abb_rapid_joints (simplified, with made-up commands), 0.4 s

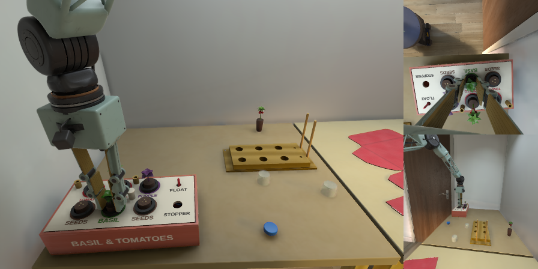R joints 32 59 76 0 45 68, 830 -497 109, 0 0 -100, 98 -18 0, 34. Torso joints 221. Base. Camera 606 -108 487, 1 -88 -48, -100 1 -4
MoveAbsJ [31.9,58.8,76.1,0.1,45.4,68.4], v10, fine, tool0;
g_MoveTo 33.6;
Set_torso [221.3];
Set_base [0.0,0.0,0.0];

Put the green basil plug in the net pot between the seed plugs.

g_MoveTo 43.9;
Set_base [0.1,0.0,0.0];
